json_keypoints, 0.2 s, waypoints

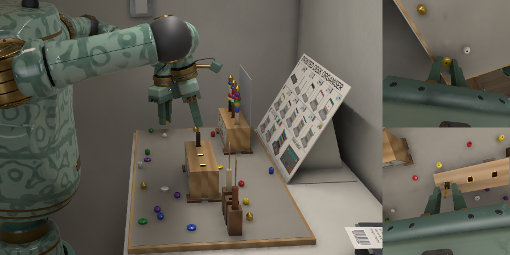R 460 89 969, 25 1 -97, 1 -100 -1, 24. L 381 416 860, 1 0 -100, -62 -79 -1, 19. Camera 348 -1192 1412, 7 94 -34, 100 -8 -1
{"right": {"points": [430.4, 87.8, 1085.1, 459.8, 110.7, 969.0, 460.2, 67.0, 968.7]}, "left": {"points": [380.1, 416.1, 980.3, 369.1, 401.0, 860.1, 393.4, 431.9, 860.5]}}

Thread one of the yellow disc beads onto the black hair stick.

{"right": {"points": [432.6, 84.2, 1133.2, 461.2, 106.5, 1016.7, 461.5, 62.8, 1016.7]}, "left": {"points": [390.5, 372.9, 1011.3, 385.7, 365.0, 891.2, 397.4, 381.2, 891.4]}}
